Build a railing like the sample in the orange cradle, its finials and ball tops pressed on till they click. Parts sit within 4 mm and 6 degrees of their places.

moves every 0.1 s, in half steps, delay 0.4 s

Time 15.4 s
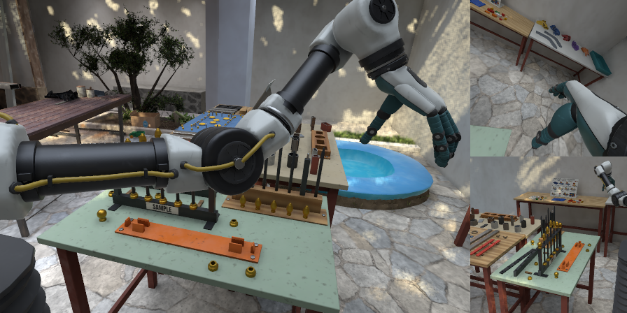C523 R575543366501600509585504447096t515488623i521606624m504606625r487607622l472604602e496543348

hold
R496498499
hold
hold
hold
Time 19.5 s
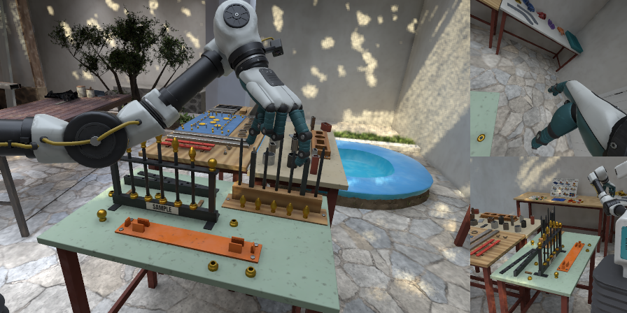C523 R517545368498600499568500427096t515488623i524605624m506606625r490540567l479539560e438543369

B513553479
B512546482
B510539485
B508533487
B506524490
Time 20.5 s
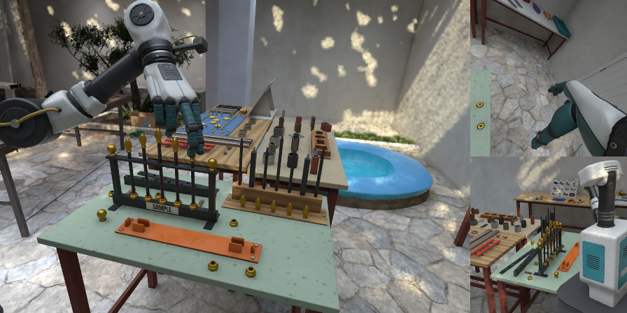C523 R476545375498600499557500418096t515488623i524605624m506606625r490540567l479539560e397543387

hold
hold
hold
hold
hold
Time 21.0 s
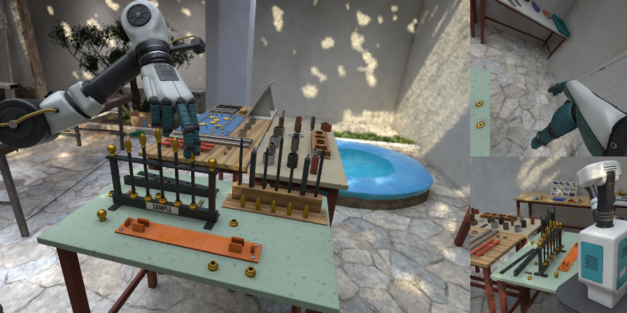C523 R475546374498600499556501417096t515488623i524605624m506606625r490540567l479539560e396543387

R496496499 B501501500
B503504498
B508508496
B513513494
B518518492
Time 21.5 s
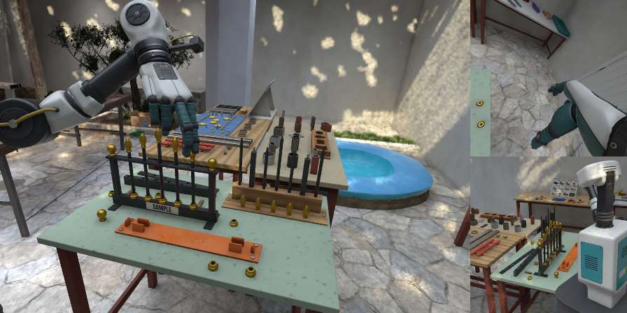C523 R475545375498600499557500417096t515488623i524605624m506606625r490540567l479539560e396543388

B522523489
B526528487
B530532485
B533535483
B538539481
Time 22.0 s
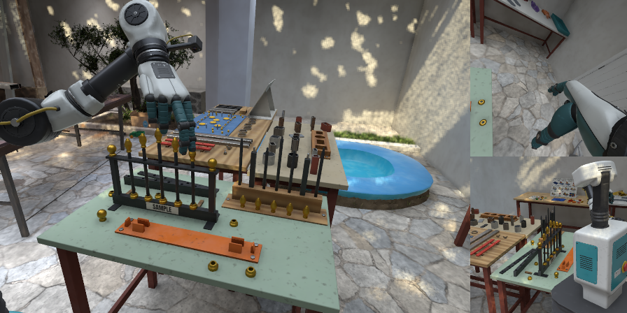C523 R473545378498600499555501417096t515488623i524605624m506606625r490540567l479539560e394543393

B541542480
B544546479
B546548477
B549551476
B551552475
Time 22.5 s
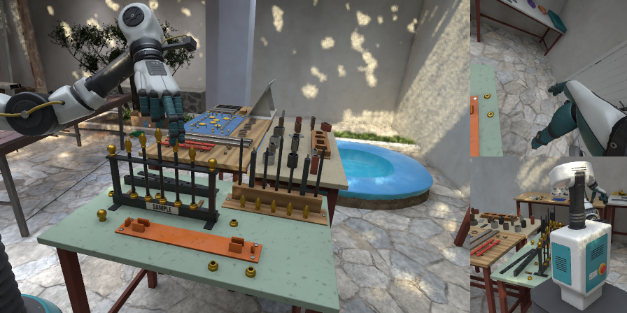C523 R466545390498600500550501414096t515488623i524605624m506606625r490540567l479539560e389543408

B552554475
B554555473
B554555474
B555556473
B554556473
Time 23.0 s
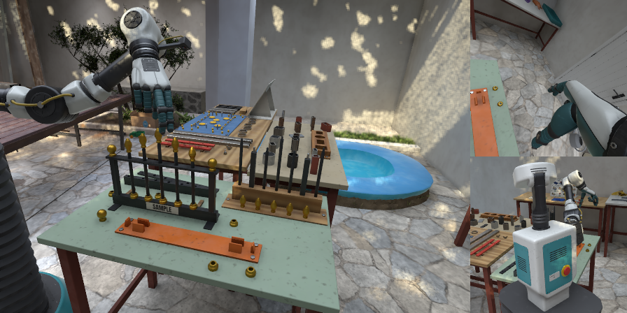C523 R458545408498600500543500410096t515488623i524605624m506606625r490540567l479539560e383543433

B553554474
B553554474
B551553475
B549551476
B547549477
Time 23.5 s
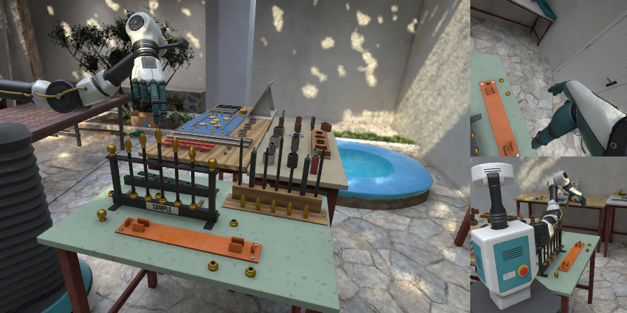C523 R451545429498600500534500406096t515488623i524605624m506606625r490540567l479539560e378543461

B544545478
B541542480
B538539481
B534536483
B531532485
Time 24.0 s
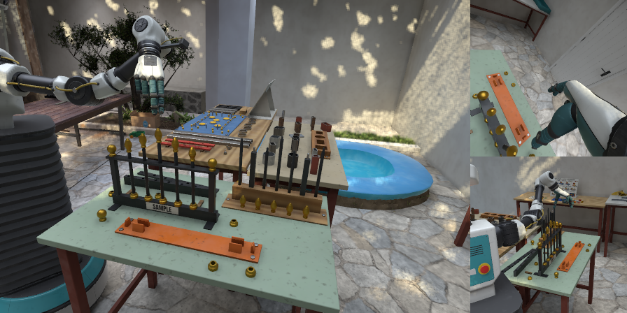C523 R446545450498600500526500403096t515488623i524605624m506606625r490540567l479539560e376543488

B526528487
B522523489
B517518491
B513514494
B509509496
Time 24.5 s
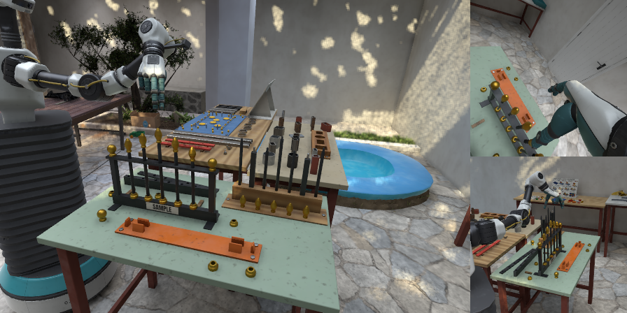C523 R444545465498600500520500402096t515488623i524605624m506606625r490540567l479539560e376543507

hold
hold
hold
hold
hold
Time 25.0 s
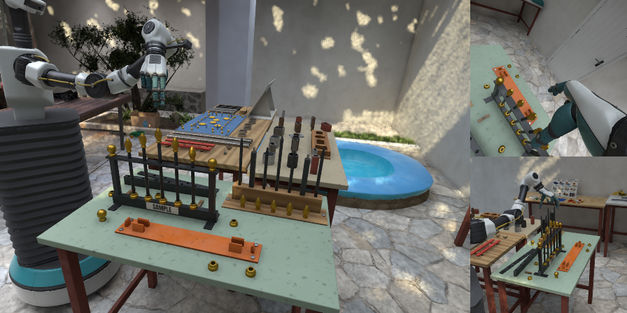C523 R443545472498600500517500401096t515488623i524605624m506606625r490540567l479539560e377543516

hold
hold
hold
hold
R500514511t500510501i500486501m500489500
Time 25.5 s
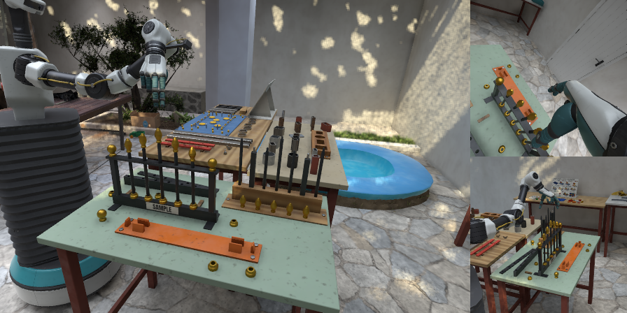C523 R443545472498600500517501401096t515488623i524605624m506606625r490540567l479539560e377543516

R508532526500502500500t500512501i500485501m500488500
R516556544500504500500t500513501i500487500m500488500
R519568554t500512500i500489500m500488500
R517584557501506498500t500513500i500488500m500488500
R514592556501506498500t500512500i500488500m500488500
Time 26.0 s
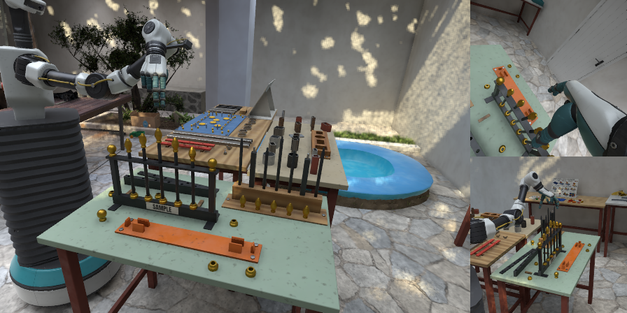C523 R443546472498600500517500401096t515490624i524602625m506604625r490540567l479539560e377544516

R505600551500508500500t500512500i500490500m500488500
R496600545500508500500t500509500i500495500m500495500
R489604541501510498500t500503500i500497500m500495500
R484606539501510498500t500502500m500497500
R478604537501514498500t500502500i500497500r500501499
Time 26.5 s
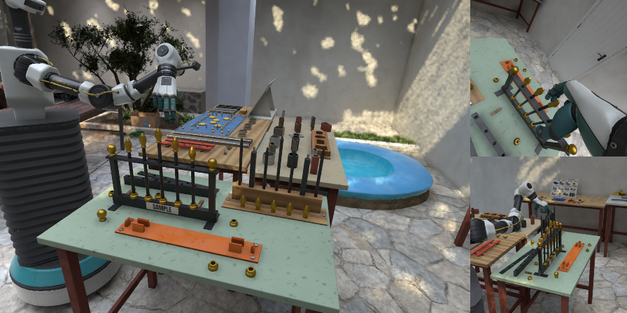C523 R448566485499600500512500401057t515510624i524580625m506584625r490540567l479539560e375556521

R474604537500516500500t501510498i499494499m500494498r500500497l500500498
R469604538500518500500t500503500i500499500m500498500r500500499l501500500
R467602539500518500500t500499500i500502500m501500500l500500501
R467600539500520500500m500502501r500500501l500500501
R467596539500522500500
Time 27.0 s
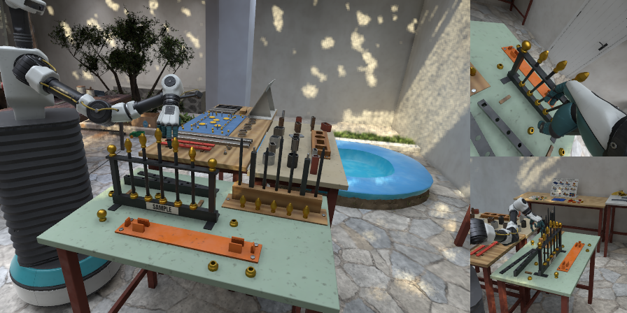C523 R446593495499600500504500400042t515518624i524574625m506575625r490540567l479539560e369572523

R469588538500520500500m500501500
R473572533500516500500
R481550523501512498500
R488532515501508498500
R493518508500504500500
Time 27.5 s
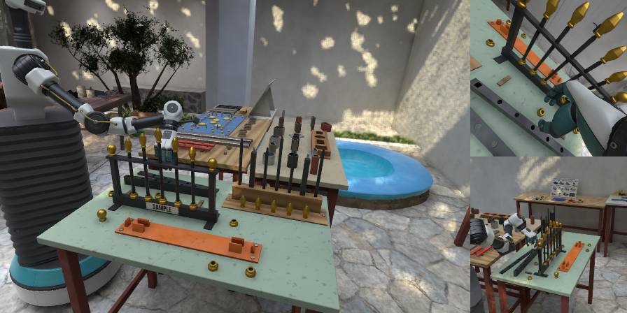C523 R439619505500600500487500401039t515520624i524574625m506574625r490540566l478539560e362584527

R494508504
R497500501
hold
hold
hold
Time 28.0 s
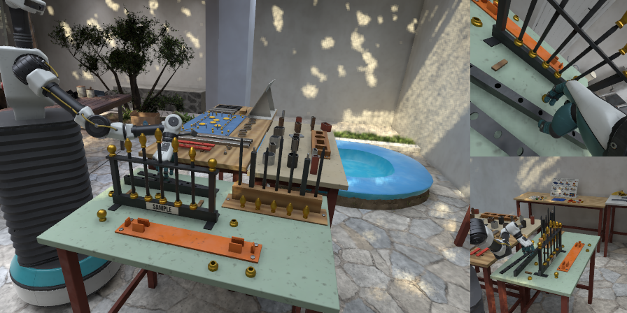C523 R435633510500600500477500403040t515520624i524574625m506575625r490540566l478539560e360588532

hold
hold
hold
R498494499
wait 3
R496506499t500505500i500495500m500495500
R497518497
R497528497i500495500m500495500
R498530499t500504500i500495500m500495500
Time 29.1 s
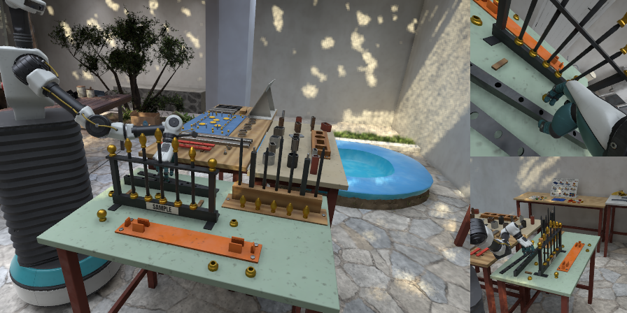C523 R436633510500600500477500403040t515520624i524574625m506575625r490540566l478539560e360588532

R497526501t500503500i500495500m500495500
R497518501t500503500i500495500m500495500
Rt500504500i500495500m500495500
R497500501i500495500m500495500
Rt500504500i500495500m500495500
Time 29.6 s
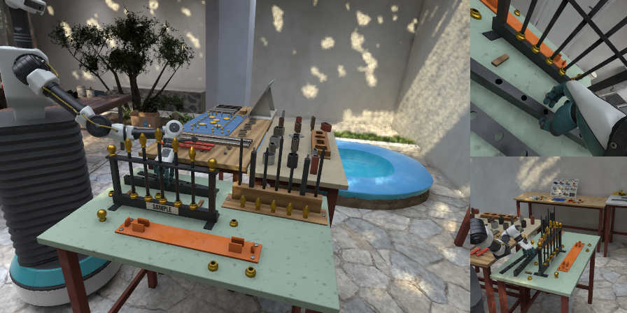C523 R436639510500600500477500403027t515525624i524567625m506568625r490540566l478539560e360588533

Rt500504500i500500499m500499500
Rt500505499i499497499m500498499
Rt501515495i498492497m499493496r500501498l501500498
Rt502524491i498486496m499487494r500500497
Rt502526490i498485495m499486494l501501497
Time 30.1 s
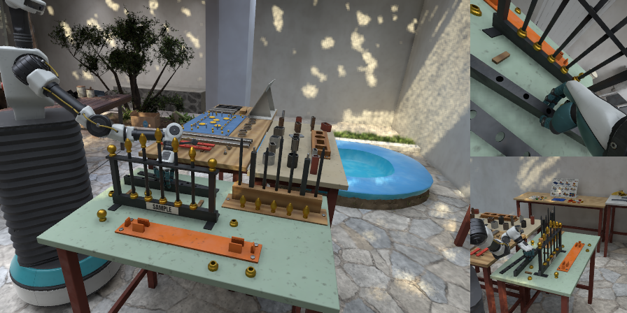C523 R436641510500600500477500403018t515529624i524562626m506562626r490540566l478539560e360588534

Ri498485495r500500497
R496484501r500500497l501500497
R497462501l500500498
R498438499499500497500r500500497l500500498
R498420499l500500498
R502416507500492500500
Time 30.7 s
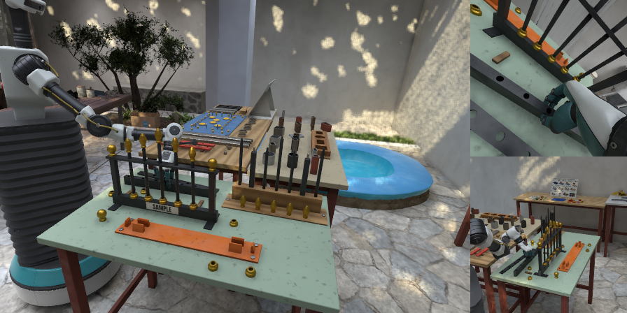C523 R436642510500600500477500403014t515531624i524561625m506561625r490540563l479540557e360588534

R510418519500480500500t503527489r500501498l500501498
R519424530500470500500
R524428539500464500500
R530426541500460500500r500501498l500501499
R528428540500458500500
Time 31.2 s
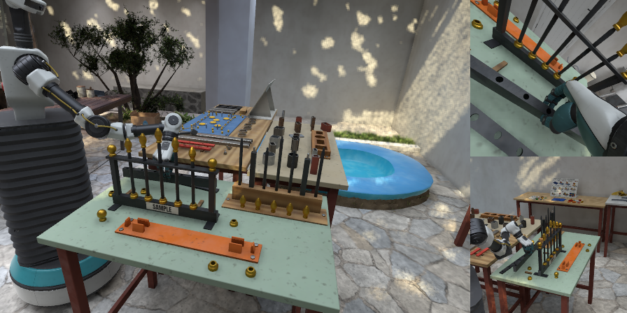C523 R436629510500600500479500402014t515531624i524560625m506561625r490540559l479540553e360588531

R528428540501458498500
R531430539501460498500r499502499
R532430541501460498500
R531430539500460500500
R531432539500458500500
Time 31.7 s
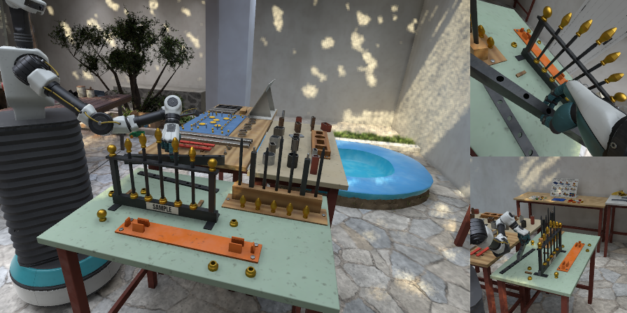C523 R443612519500600500510500400014t515531624i524561626m506561625r490541556l478541552e362585535

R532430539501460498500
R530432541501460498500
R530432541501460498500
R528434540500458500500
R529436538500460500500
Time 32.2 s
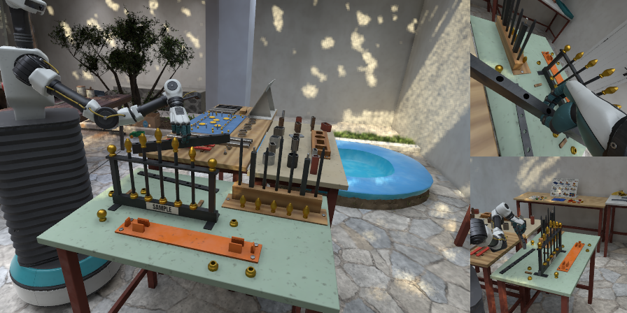C523 R451596529500600500544500410014t515531624i524561626m506561625r490543556l478542551e367579540

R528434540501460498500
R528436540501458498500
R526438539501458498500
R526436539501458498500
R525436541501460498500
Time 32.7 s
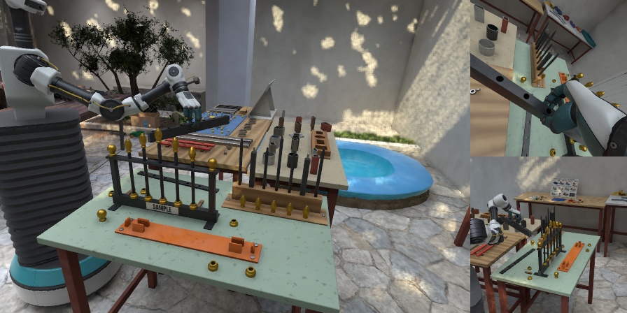C523 R460581539499600500572501431014t515531624i524561626m506561625r490543556l478542551e371571546

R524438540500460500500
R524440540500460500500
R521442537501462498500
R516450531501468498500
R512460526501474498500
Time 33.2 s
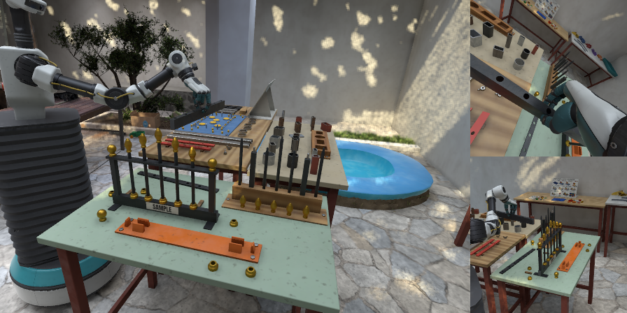C523 R468567548500600500592500461014t515531624i524561626m506561625r490543556l478542551e375559551

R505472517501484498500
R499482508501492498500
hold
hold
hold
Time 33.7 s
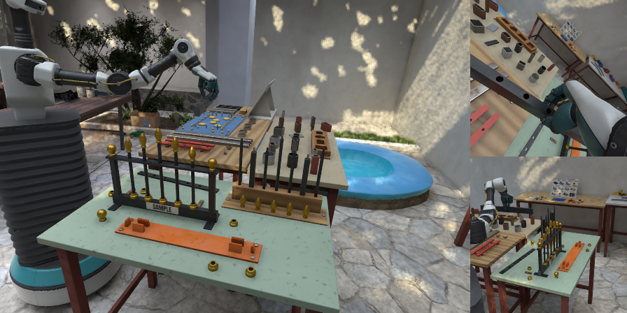C523 R474556557500600500600501491014t515531624i524561626m506561625r490543556l478542551e378543554

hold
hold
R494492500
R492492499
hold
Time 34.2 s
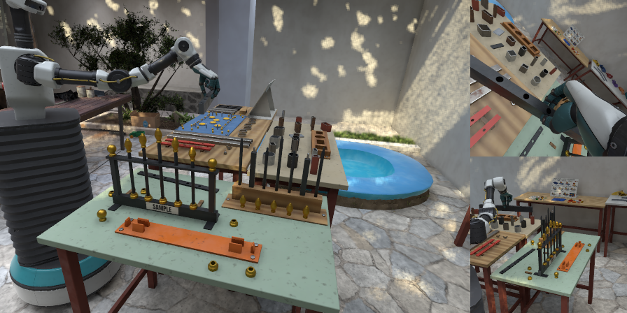C523 R474555558500600500600500494014t515531624i524561626m506561625r490543556l478542551e378542555

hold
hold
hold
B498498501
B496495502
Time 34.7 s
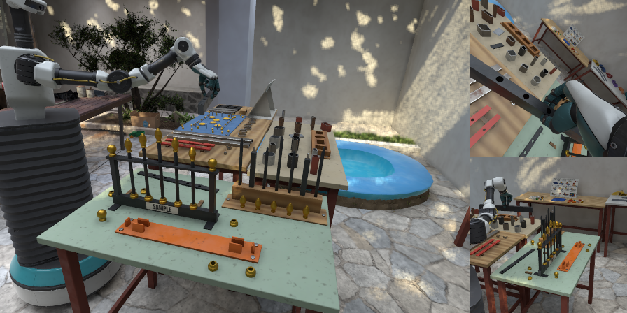C523 R474555558500600501600500494014t515531624i524561626m506561625r490543556l478542551e378542555

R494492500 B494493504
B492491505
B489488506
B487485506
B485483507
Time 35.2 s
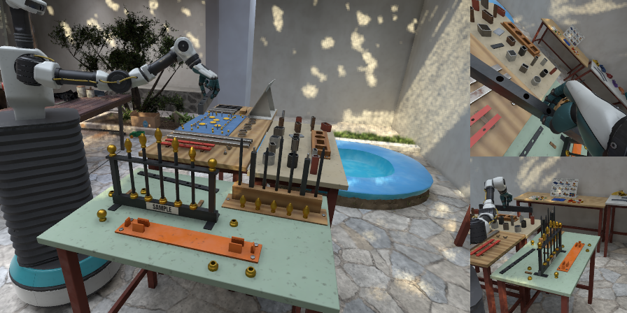C523 R474555558500600500600500494014t515531624i524561626m506561625r490543556l478542551e378542554

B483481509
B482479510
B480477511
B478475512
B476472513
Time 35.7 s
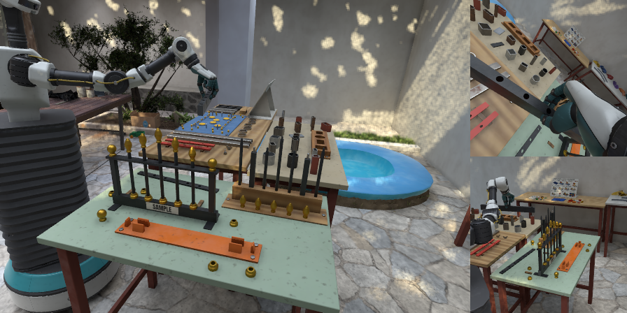C523 R473555553500600500600500496014t515531624i524561626m506561625r490543556l478542551e377542547

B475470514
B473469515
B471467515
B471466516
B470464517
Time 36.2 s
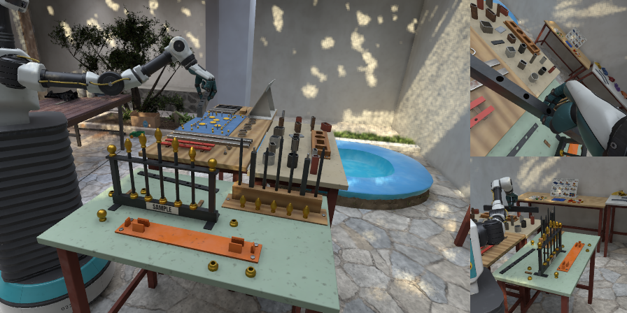C523 R471555546500600500600500501014t515531624i524561626m506561625r490543556l478542551e376542536

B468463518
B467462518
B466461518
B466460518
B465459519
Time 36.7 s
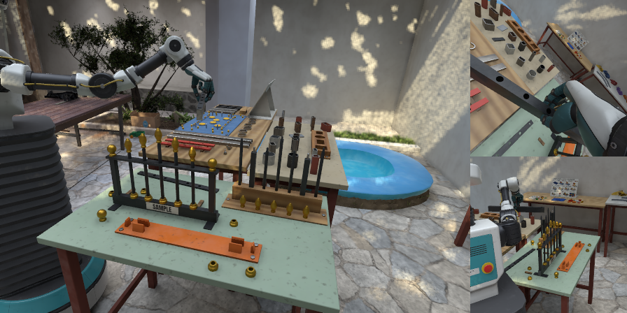C523 R469555535500600501600500506014t515531624i524561626m506561625r490543556l478542551e375542520

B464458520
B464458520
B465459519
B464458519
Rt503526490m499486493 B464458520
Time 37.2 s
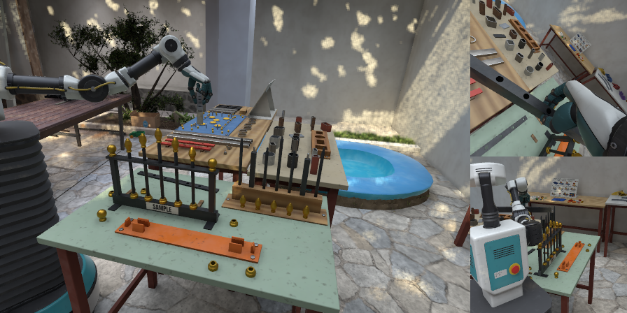C523 R468555522500600500599500513014t515531624i524561626m506561625r490543556l478542551e375542501

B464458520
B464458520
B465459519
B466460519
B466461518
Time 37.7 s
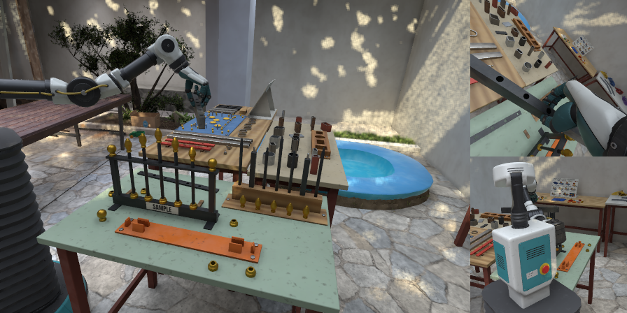C523 R468555508500600501598500520014t515531624i524561626m506561625r490543556l478542551e376542480

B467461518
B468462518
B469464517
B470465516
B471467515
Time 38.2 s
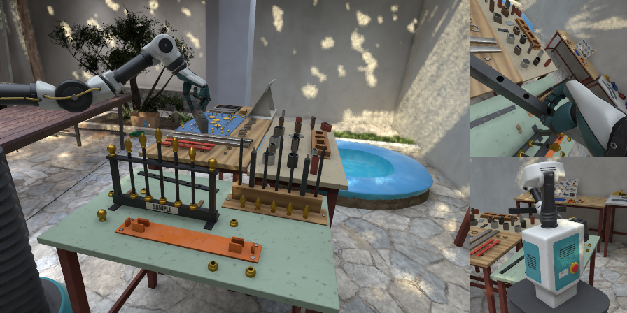C523 R468555495500600500596500526014t515531624i524561626m505561625r490543556l478542551e378542461

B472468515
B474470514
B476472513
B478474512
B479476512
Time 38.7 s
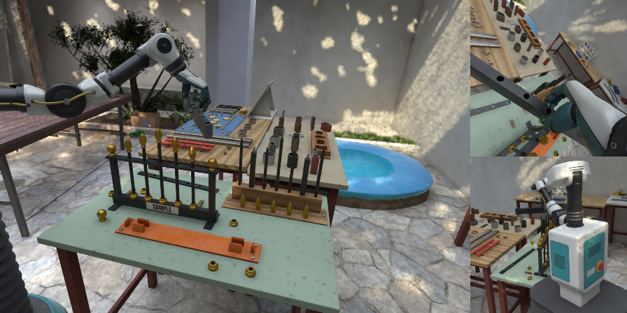C523 R469555483500600501595500532014t515531624i524561626m505561625r490543556l478542551e382542443

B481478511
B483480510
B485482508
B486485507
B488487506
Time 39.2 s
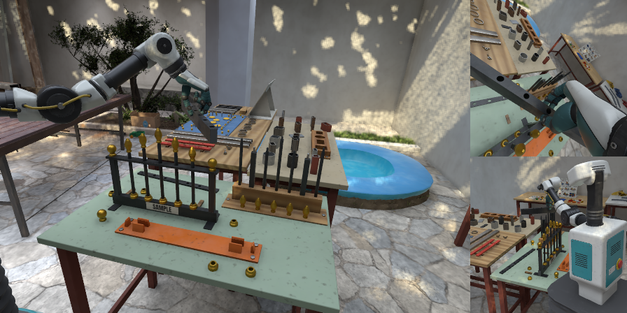C523 R471555474500600501593500536014t515531624i524561626m505561625r490543556l478542551e385542430

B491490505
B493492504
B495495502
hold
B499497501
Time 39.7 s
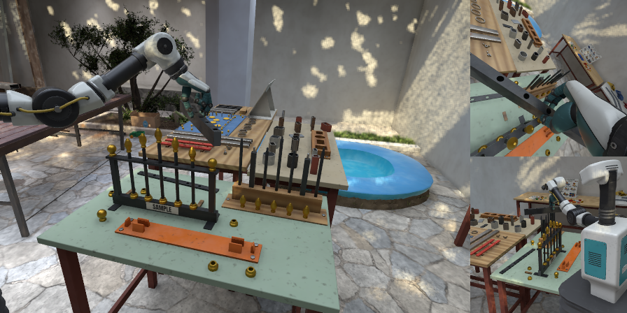C523 R472555468500600501592500539014t515531624i524561626m505561625r490543556l478542551e387542422

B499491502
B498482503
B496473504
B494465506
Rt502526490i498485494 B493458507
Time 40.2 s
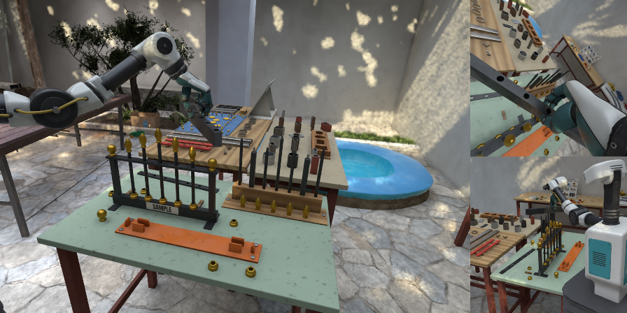C523 R472555466500600500592500540014t515531624i524561626m505561625r490543556l478542551e388542420

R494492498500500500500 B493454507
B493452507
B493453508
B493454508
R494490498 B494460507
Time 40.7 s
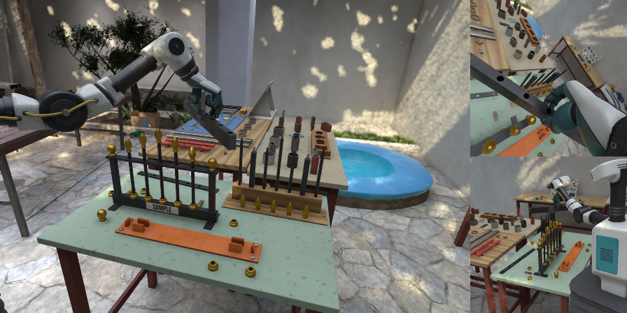C523 R482555460500600501591500541014t515531624i524561626m505561625r490543556l478542551e399542412

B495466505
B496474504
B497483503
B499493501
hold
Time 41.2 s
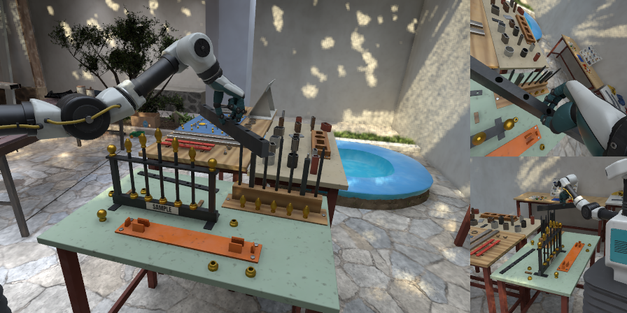C523 R499555450500600500590500544014t515531624i524560625m505561625r490543556l478542551e417542401

hold
hold
hold
hold
hold
